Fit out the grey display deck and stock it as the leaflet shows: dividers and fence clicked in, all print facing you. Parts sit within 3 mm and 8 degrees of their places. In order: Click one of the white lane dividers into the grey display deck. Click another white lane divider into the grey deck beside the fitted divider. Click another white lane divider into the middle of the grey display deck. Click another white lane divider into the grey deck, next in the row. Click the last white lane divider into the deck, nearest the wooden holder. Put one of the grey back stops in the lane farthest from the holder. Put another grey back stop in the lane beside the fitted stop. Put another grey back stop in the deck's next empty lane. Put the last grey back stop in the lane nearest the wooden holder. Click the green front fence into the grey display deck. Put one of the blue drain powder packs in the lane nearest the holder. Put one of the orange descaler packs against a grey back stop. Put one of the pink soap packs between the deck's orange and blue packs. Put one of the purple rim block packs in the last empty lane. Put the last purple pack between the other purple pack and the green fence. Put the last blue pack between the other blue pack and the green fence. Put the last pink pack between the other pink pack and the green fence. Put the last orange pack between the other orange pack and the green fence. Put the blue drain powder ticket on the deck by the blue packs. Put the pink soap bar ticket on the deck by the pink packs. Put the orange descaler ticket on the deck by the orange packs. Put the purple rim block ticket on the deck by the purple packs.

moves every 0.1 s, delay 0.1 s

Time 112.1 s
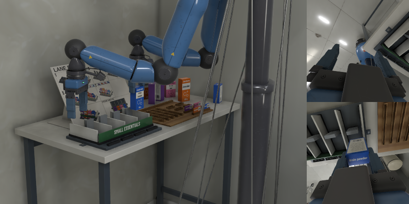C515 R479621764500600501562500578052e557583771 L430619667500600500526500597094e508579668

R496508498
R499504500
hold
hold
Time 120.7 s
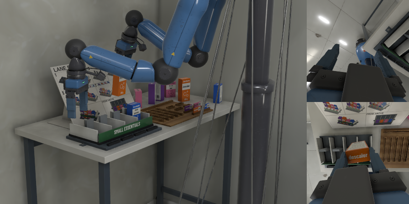C515 R461597764473595516551500586056e545581768 L430619667500600500526500597094e508579668

R482524444498507497500
R483530449497507498500
R488532462498505498500
R492530475498503498500
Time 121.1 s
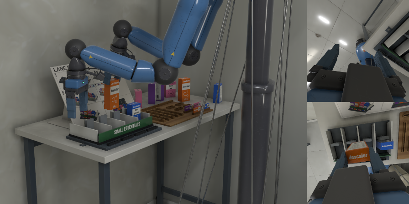C515 R454607739479596516560500580056e535578759 L430619667500600500526500597094e508579668

R496521487
R498512495499501500500
R500505499
R500501499
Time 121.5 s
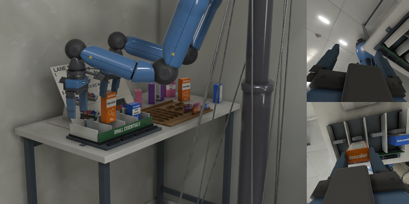C515 R452617732482597515563500578056e533576757 L430619667500600500526500597094e508579668

hold
hold
R500506501
R500513501
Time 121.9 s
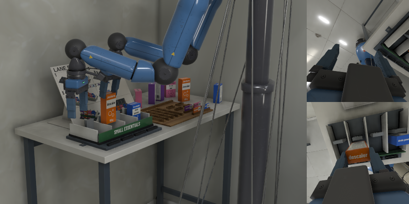C515 R451617732482597515563500578056e533576757 L430619667500600500526500597094e508579668

R500522501
R500527501
R500522500
R501513500
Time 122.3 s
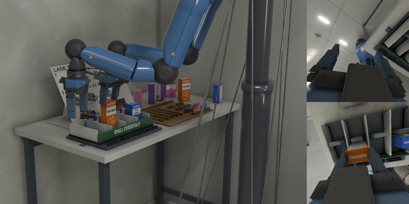C515 R451627733482597515563500578056e534577757 L430619667500600500526500597094e508579668

R501506500
hold
hold
R500500500500500500510
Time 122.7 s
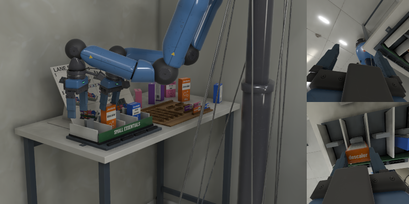C515 R451630733482597515563500578056e534577757 L430619667500600500526500597094e508579668

R500500500500500500508
hold
hold
hold
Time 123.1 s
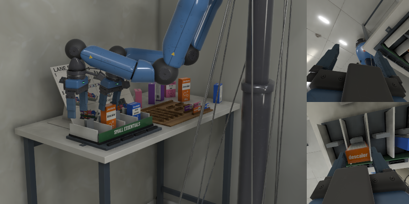C515 R451630733482597515563500578066e535577757 L430619667500600500526500597094e508579668

hold
R500495500
R500486500
R501481502
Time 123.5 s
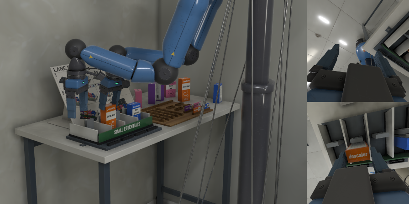C515 R451628733481597515563500578064e534577757 L430619667500600500526500597094e508579668

R502480508500499499500
R505484519500496498500
R508489532500493497500
R510494544500491497500
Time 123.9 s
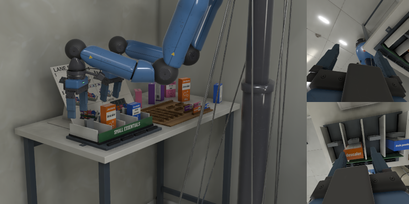C515 R453620741483598514558499582064e537578761 L430619667500600500526500597094e508579668

R512498553500490496500
R514501557500489496511
R514503558500489496500
R514503559500489496500
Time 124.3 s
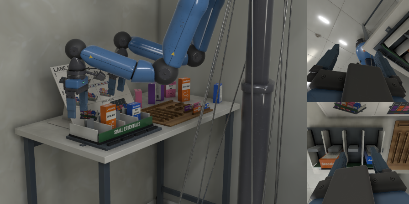C515 R458620762486598511545497589064e542580767 L430619668500600500526500597094e508579668

R514503558500488496500
R514504558500488496500
R513505558500489496500
R513505559500489497500
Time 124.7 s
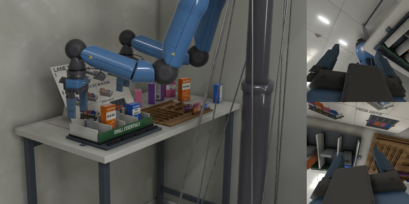C515 R465622792491599507526496596075e547582775 L430619667500600500526500597094e508579668

R513505559500488497500
R514505558500488497500
R514505558500488497500
R513506558500489496500
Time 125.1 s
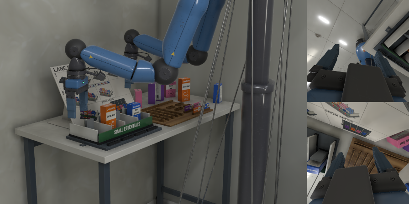C515 R471625818494600504507496600075e545581782 L430619667500600500526500597094e508579668

R512507559499489496500
R513508558499488497500
R512510555499489498500
R510512546499491498500
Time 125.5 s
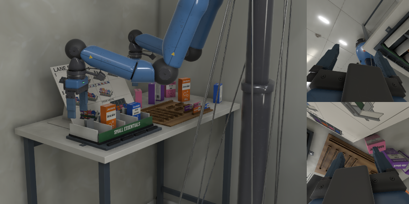C515 R476629843498600501489499599075e540577793 L430619667500600500526500597094e508579668

R507514532500494498500
R504514519501496499500
R501511508
R500506502
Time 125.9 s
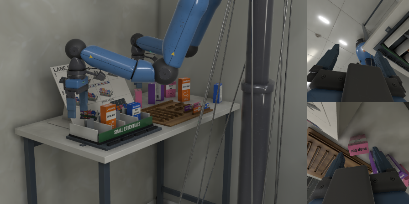C515 R479634853500600500483500598075e537575798 L430619668500600500526500597094e508579668

hold
hold
R500500500
hold
R500507500
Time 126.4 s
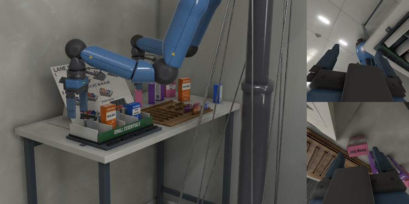C515 R479636853500600501483499599075e537575798 L430619667500600500526500597094e508579668

R499518500
R499521500
R500516500
R501509500500500500472
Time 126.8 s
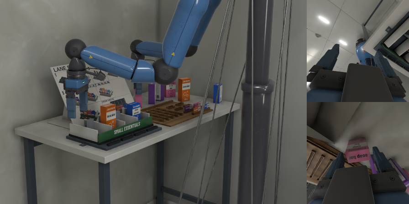C515 R478643853500600500483500599075e537575799 L430619667500600500526500597094e508579668

hold
R500500500
hold
hold
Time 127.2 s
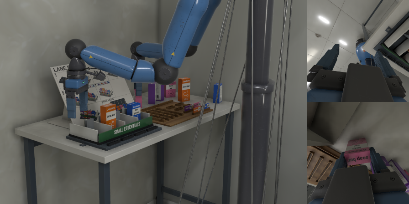C515 R478644853500600500483500599058e536574799 L430619667500600500526500597094e508579668

hold
R500494500
R500484500
R501476496500498500500
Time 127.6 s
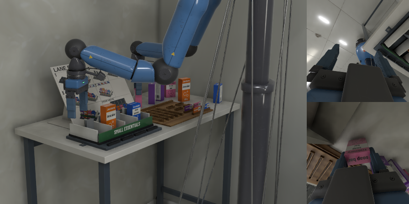C515 R478641853500600501483499599057e537575799 L430619668500600500526500597094e508579668

R502473489500495500500
R504473478500489501500
R506472464500481501500
R507473453500475501500
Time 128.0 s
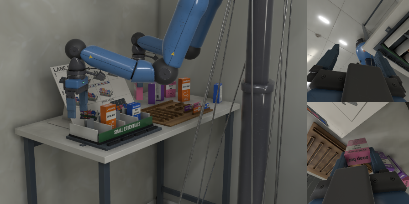C515 R480631846499600501470499595057e540577795 L430619668500600500526500597094e508579668

R505475447500471502500
R502478443500468502500
R499481442501465502500
R496484442501464502500
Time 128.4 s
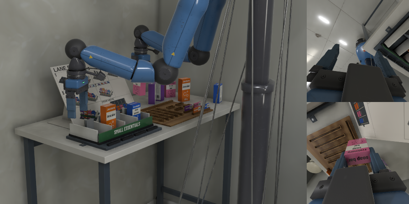C515 R481619819495600501426495567057e551582780 L430619667500600500526500597094e508579668

R493486442501464502500
R490488442502463502500
R488489441502463502500
R487490440502462502500
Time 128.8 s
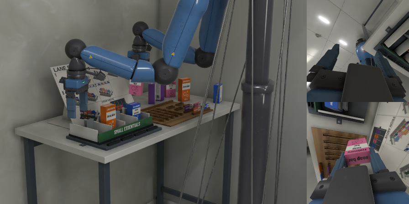C515 R478613793491600501402491518057e555583775 L430619667500600500526500597094e508579668

R486492441503461502500
R485494441504461502500
R484496441504460501500
R484499445503462499500
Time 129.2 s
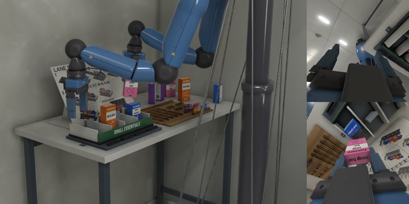C515 R472610767489599501410490458057e552583771 L430619667500600500526500597094e508579668

R485504451503466497500
R487511462502473495500
R489519473500481494500
R491525483499489495500
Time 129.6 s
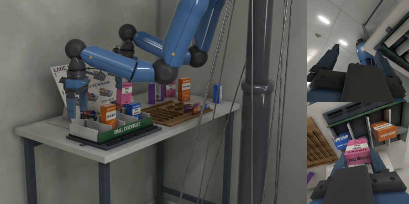C515 R467614751494600501432497427057e545581768 L430619667500600500526500597094e508579668

R494528491499495496500
R497524496
R499515499500500499500
R500507500
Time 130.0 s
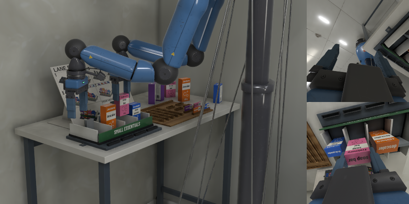C515 R464625748500600500437500422057e541580766 L430619667500600500526500597094e508579668

R500502500
hold
hold
R499510501
R498521501
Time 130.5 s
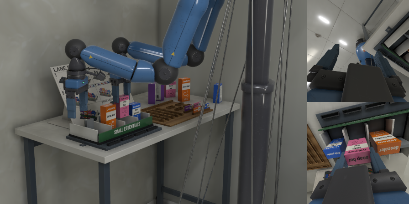C515 R464627748500600500437500422057e541580766 L430619667500600500526500597094e508579668

R499527501
R500528500
R501522500
R500513500
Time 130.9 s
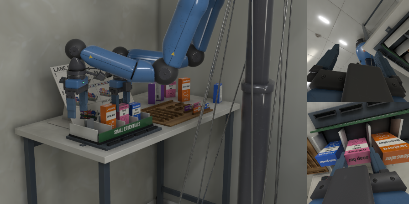C515 R464638748501600500437501422057e541580766 L430619667500600500526500597094e508579668

R500506500
hold
hold
hold
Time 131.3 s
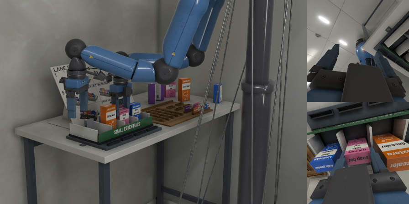C515 R464641748500600500437500422057e541580766 L431618667500600500526500597094e508579668

R500502500500500500510
R500502500500500500507
hold
hold
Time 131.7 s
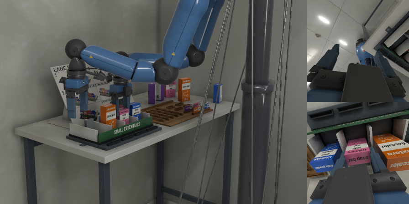C515 R464642748500600500437500422067e542580766 L430619667500600500526500597094e508579668

R500497500
R501486500
R501475501
R502473506500503500500
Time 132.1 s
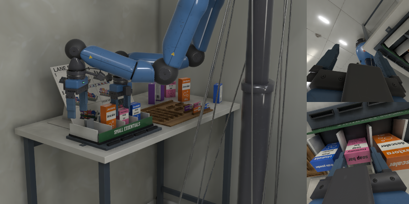C515 R464638748500600500437500422064e542580766 L430619667500600500526500597094e508579668

R504476514500507500500
R507480528501514499500
R510483542501522499500
R513487552501528500500
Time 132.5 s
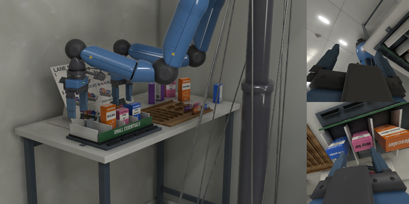C515 R466627757500600501425500434064e545581769 L430619667500600500526500597094e508579668

R515491557501532500506
R516494559500534500500
R517496560500535500500
R517497560501536500500
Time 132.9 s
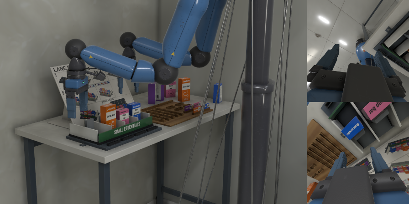C515 R471624779500600500404500471064e549582773 L430619668500600500526500597094e508579668

R516498560501536500500
R516499560501536500500
R517500560501536500500
R517500560500536500500
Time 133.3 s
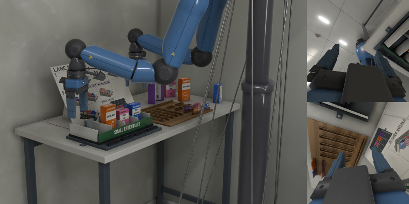C515 R479623809500600500405500533070e551582779 L430619667500600500526500597094e508579668

R516500560500536500500
R516501560501536500500
R517501561501536500500
R517502560501536500500
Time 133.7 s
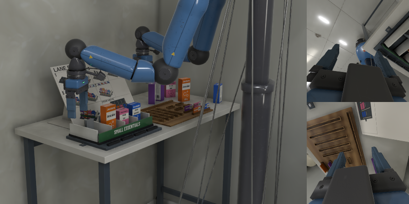C515 R486623833500600500432500573070e548581785 L430619667500600500526500597094e508579668

R516503560500536499500
R516504558500534499500
R515506555501532500500
R511511542501525500500
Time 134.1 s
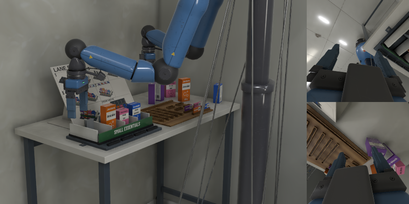C515 R493624859500600499480501598070e543577799 L430619667500600500526500597094e508579668

R507513527501516500500
R504512514501509500500
R501509505
hold
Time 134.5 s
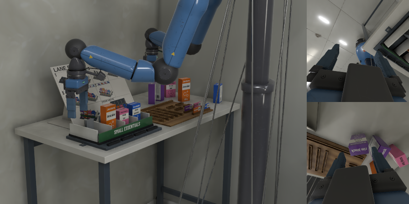C515 R497630873500600500508500600070e542573807 L430619668500600500526500597094e508579668

R500501500
hold
hold
R500512500
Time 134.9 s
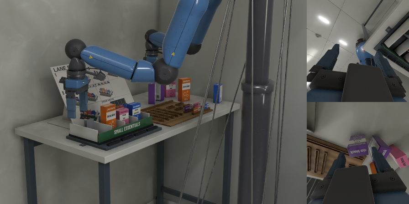C515 R497631873500600500508500600070e542573807 L430619667500600500526500597094e508579668

R500522500500501500500
R500520500
R500512501500500500476
R500505500
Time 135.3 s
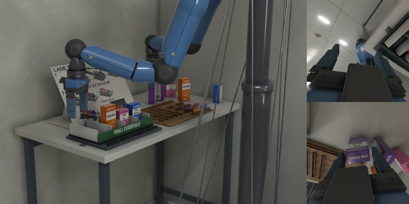C515 R497639873500600500509500600070e541573807 L430619667500600500526500597094e508579668

R500501500
hold
hold
hold
